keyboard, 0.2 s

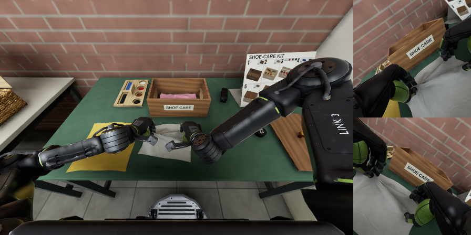R 33 474 298, -16 96 23, -8 -24 97, 40, tips 15 19 124, 21 74 125, 4 75 126, -13 75 121, -28 77 109. L -115 464 309, 16 97 18, -16 21 -97, 0, tips 16 -41 123, 21 -55 125, 4 -54 125, -12 -50 121, -27 -52 109. Base. Head 0 49. Camera 526, 0 75 66, 100 0 0

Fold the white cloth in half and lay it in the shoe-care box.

R> a1 f1
